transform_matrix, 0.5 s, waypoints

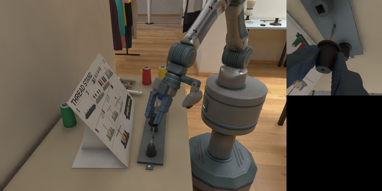R 433 557 109, 31 42 -85, -80 60 0, 27. Base. Camera 392 1134 558, 13 -85 -51, -99 -14 -2
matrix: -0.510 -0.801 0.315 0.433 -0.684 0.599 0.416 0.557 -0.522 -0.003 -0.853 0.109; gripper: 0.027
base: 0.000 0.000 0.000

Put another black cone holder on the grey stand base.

matrix: -0.507 -0.801 0.320 0.434 -0.679 0.599 0.424 0.558 -0.531 -0.003 -0.847 0.089; gripper: 0.000
